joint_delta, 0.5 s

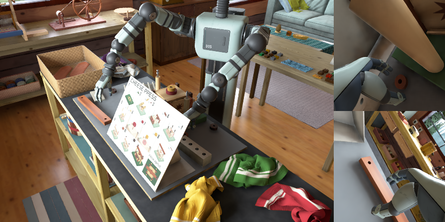R joints 123 16 -28 84 -23 0 -3, 588 -436 914, 0 0 -100, 98 -20 0, 62, tips 12 2 105, 20 76 105, 5 77 105, -8 34 55. L joints 106 8 36 72 8 -10 -55, 617 26 868, 1 0 -100, -70 72 -1, 54, tips 13 -6 105, 20 -73 105, 5 -73 105, -8 -34 56. Torso joints 736. Base. Camera 1566 372 1633, -76 -35 -55, -42 91 0

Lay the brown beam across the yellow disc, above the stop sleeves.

R378555545296598419636500t501500500i500500500m500500500r500500500 L501501500502500501500501t500500500i500500500m500501500r500500500
